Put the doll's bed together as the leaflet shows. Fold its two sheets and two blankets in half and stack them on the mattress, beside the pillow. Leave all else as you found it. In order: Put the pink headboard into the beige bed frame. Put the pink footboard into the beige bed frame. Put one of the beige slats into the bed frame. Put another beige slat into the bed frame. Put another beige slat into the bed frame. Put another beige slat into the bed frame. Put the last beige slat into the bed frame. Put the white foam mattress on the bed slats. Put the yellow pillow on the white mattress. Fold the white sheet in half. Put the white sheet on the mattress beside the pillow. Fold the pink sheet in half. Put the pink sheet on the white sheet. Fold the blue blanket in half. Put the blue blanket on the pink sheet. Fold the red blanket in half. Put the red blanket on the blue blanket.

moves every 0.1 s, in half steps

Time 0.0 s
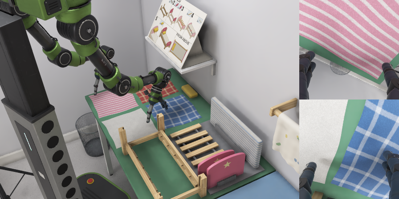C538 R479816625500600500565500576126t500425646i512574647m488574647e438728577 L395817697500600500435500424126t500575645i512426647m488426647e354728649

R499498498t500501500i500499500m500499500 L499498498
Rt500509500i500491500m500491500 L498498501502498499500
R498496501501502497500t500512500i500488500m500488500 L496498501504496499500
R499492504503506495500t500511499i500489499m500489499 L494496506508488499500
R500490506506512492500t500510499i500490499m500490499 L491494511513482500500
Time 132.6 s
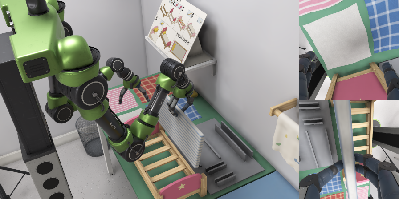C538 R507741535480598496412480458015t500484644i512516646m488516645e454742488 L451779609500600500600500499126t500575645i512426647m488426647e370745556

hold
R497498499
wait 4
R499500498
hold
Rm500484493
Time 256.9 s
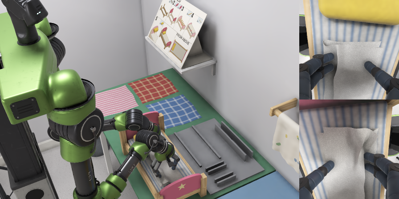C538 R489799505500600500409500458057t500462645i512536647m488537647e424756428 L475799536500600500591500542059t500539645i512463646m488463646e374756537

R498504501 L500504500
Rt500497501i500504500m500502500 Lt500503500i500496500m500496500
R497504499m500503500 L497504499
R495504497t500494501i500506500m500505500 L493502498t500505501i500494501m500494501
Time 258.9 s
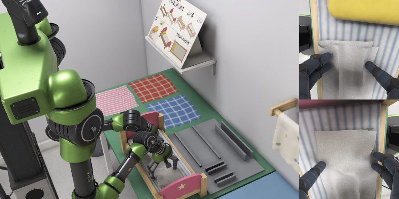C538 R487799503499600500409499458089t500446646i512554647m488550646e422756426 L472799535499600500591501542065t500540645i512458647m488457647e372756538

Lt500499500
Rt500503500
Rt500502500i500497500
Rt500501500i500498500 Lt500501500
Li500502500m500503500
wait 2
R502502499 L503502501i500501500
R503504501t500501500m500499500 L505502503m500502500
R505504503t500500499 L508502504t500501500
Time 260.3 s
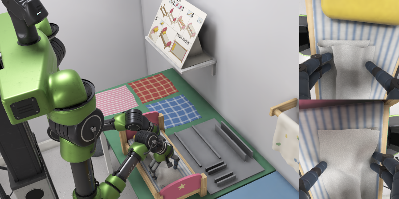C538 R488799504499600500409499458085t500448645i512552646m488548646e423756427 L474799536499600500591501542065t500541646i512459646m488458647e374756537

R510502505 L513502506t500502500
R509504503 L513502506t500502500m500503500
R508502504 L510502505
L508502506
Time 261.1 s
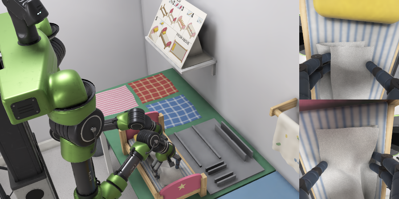C538 R490799505500600500409499458084t500448646i512551646m488547646e424756429 L477799537499600499591501542065t500542646i512460646m488460647e376756537

hold
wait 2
Lm500501500
Li500501501
R498502501 L498500501t500507500i500494501m500493500
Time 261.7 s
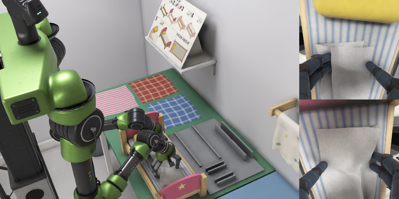C538 R490799505499600500409499458084t500448646i512551646m488547646e424756429 L477799537499600500591501542064t500541646i512460647m488460647e376756537

R496498501t500499500i500501501m500502501 L497496499i500492501m500492500
R496492499t500498500i500502501m500505501 L493492498i500492500
R494484500i500502500m500505500 L490484495501500497500i500493500m500497500
R493478498t500498500m500504500 L488478496i500497499
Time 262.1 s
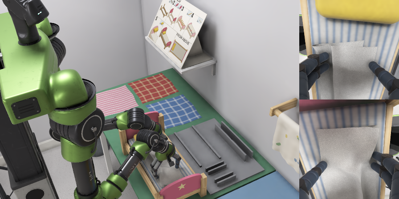C538 R490799505499600500409499458088t500447646i512553647m488551647e424756429 L476798537499600500591501542078t500548646i512452647m488453647e376756537

R493474498 L488474496i500501500
R493474498m500501500 L489474497
R495474497 L491474497i500502500
R497474499 L493476498
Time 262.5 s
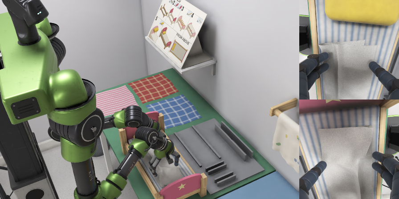C538 R489794505499600500409499458090t500446646i512553647m488553647e424756429 L475794536500600500591500542078t500548646i512452647m488453647e375756537

R497474499 L493474498
R497476499 L496476499
R497478499 L496480499
R497486499 L498486501
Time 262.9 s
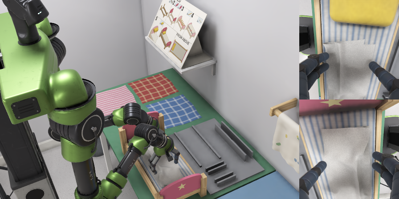C538 R489790505499600500409499458090t500446646i512553647m488553647e424756429 L474790536500600500591500542078t500548646i512453647m488453647e375756537

L498492501
hold
L497498499
R497498499
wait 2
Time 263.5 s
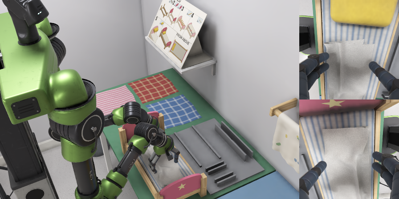C538 R489789505499600500409499458090t500446646i512553647m488553647e425756430 L474789536500600500591500542078t500548646i512453647m488453647e375756537

hold
hold
R497498499
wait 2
L506498504i500499500
L516498510
L529498518
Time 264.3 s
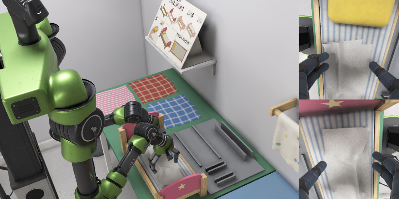C538 R489789505499600500409499458090t500446646i512553647m488553647e425756430 L476789537500600500591500542078t500548646i512453647m488453647e376756537

L537498524
L543498528
L545500529
L547504529500500500500
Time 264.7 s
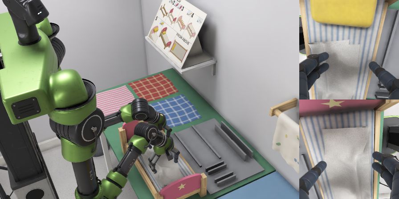C538 R489789505499600500409499458090t500446646i512553647m488553647e425756430 L483789542500600500591500542078t500548646i512452647m488453647e383757537

L547506527
L545510527
L542514526
L539520523
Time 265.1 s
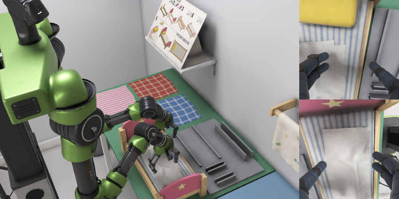C538 R489789505499600500409499458090t500446646i512553647m488553647e425756429 L491792546499600500591501542078t500548646i512452647m488453647e391756537

L534528520
L527530517
L519532513
L513526508
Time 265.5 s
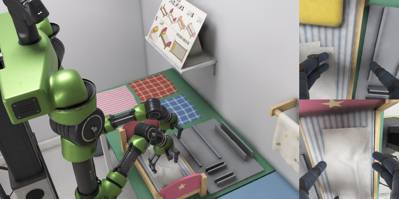C538 R489789505499600500409499458090t500446646i512553647m488553647e425756429 L496797549500600500591500542078t500548646i512452647m488453647e395756537

L506518506
L503510503
hold
hold
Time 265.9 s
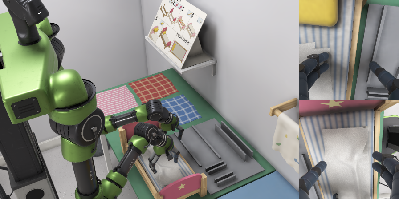C538 R489789504499600500409499458090t500446646i512553647m488553647e425756429 L497799550500600500591500542078t500548646i512452647m488453647e395756537

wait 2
L497500499
L497504499
hold
L497504499
L498504501
hold
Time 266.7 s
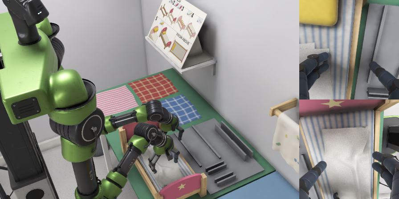C538 R489789505499600500409499458090t500446646i512553647m488553647e425756429 L497799549500600500591500542078t500548646i512452647m488453647e395756537

L496502499
L493502498
L491500497
L486502496m500499500
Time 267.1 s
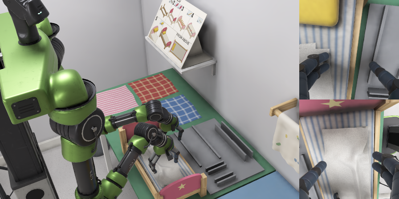C538 R489789505499600500409499458090t500446646i512553647m488553647e425756429 L496799549500600500591500542078t500548646i512453647m488454647e395756537

L484502497
L484500495
L484502495m500498500
L484502497
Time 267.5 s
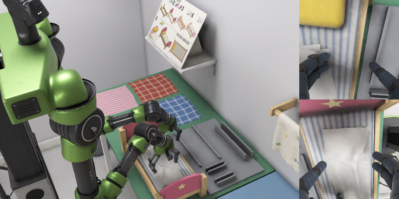C538 R489789504499600500409499458090t500446646i512553647m488553647e425756429 L494799549500600500591500542077t500548646i512453647m488454647e393756537

L487502498m500498500
L489502497
Lm500497500
Li500498499
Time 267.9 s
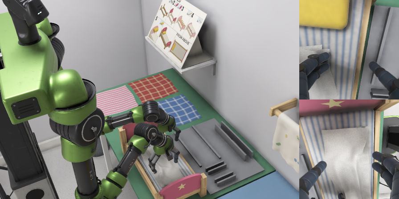C538 R489789504499600500409499458090t500446646i512553647m488553647e425756429 L493799549500600500591500542078t500548646i512453647m488453646e391756537

hold
hold
hold
Ri500499500m500499500 L497500499t500501500i500500501m500497501
R497494499t500501500i500498500m500498500 L496494499t500505500i500496501m500492500
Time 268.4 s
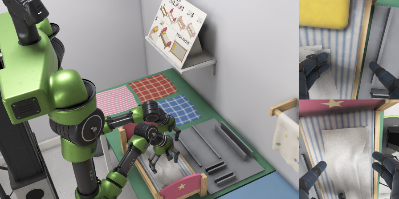C538 R489789505499600500409499458090t500446646i512553647m488553647e425756429 L492799548500600500591500542080t500549646i512451646m488452647e391756537

R496488499t500505500i500495500m500496500 L494484500m500491500
R496478499t500501500i500499500m500499500 L489466499
R496468501i500501500m500501500 L485448499i500499500m500499500
R494458502 L478432497m500502500
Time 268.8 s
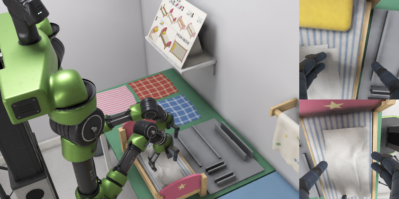C538 R488786505499600500409499458086t500448646i512551647m488551647e425756430 L491794548500600500591500542089t500553646i512448647m488445647e390756537

R494450500 L473422494m500503500
R494446500 L464420493
R494444500 L457422491499502503500
R492446501 L451426491
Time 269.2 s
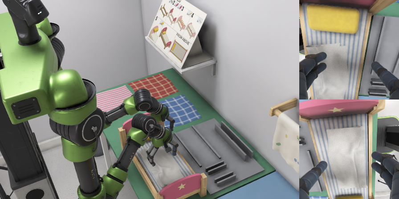C538 R487777505499600500409499458087t500447646i512552647m488552647e427756432 L485780547500600500591500542088t500553646i512448647m488448647e389756537

R491446499 L446428488
R491446499499500503500 L441430486499500503500
R491446499 L438434485499500504500
R491450497 L441440486
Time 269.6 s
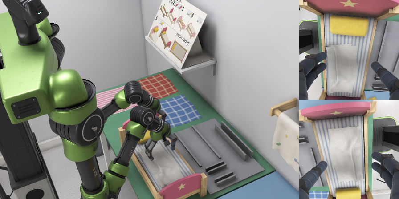C538 R486768505499600499409498458087t500447646i512552647m488552647e429757436 L475769545499600499591501541088t500553646i512448647m488448647e386756537

R491454499499500503500 L448448488499500504500
R493466498 L459460490
R495476497499500503500 L470472493
L484486495499500503500
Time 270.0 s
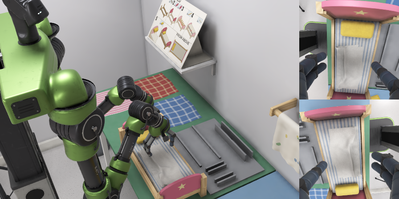C538 R485762504497600499409497458087t500447646i512552647m488552647e431756439 L469763544497600499591503541088t500553646i512448647m488448647e384757537

R497494499 L493494498
hold
hold
L497498499
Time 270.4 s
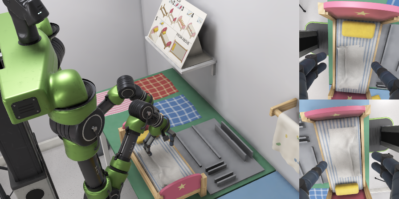C538 R485762504497600499409497458087t500447646i512552647m488552647e432756440 L468762544497600499591504541088t500553646i512448647m488448647e384757537

B500504500
B500510500
B500518500
B500525500
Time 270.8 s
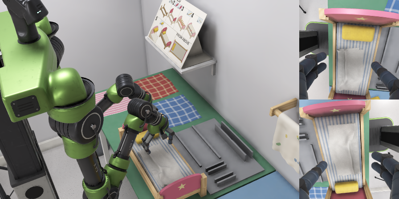C538 R483762509497600499409497458087t500447646i512552647m488552647e430756443 L466762548496600499591504541088t500553646i512448647m488448647e383757540

B500532499
B500538499
B500544499
B500549500
